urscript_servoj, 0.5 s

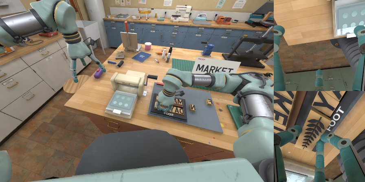R joints 80 46 -88 128 -134 110 68, 384 -190 65, 0 0 -100, -93 36 0, 30, tips 0 -48 147, 9 6 148, -8 6 148. L joints 111 37 -96 88 -114 120 -80, 531 217 264, 0 0 -100, 0 -100 0, 142, tips 0 82 147, 71 -41 147, -71 -41 147. Torso joints 388. Base. Camera 105 -7 560, 66 -6 -75, -9 -100 0
servoj([1.3986, 0.8079, -1.5355, 2.2401, -2.3446, 1.9183, 1.1821]) # right
rq_move(201) # right
set_thumb([0.000, -0.048, 0.147]) # right
set_index([0.009, 0.006, 0.148]) # right
set_middle([-0.008, 0.006, 0.148]) # right
servoj([1.9363, 0.6463, -1.6792, 1.5351, -1.9965, 2.0893, -1.3911]) # left
rq_move(0) # left
set_thumb([0.000, 0.082, 0.147]) # left
set_index([0.071, -0.041, 0.147]) # left
set_middle([-0.071, -0.041, 0.147]) # left
set_torso([0.388])
set_base([0.000, 0.000, 0.0000])

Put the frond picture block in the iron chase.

servoj([1.3684, 0.8129, -1.5489, 2.2355, -2.3721, 1.8951, 1.1861]) # right
rq_move(227) # right
set_thumb([0.000, -0.041, 0.146]) # right
set_index([0.010, 0.002, 0.147]) # right
set_middle([-0.008, 0.003, 0.147]) # right
set_base([0.000, 0.000, 0.0002])
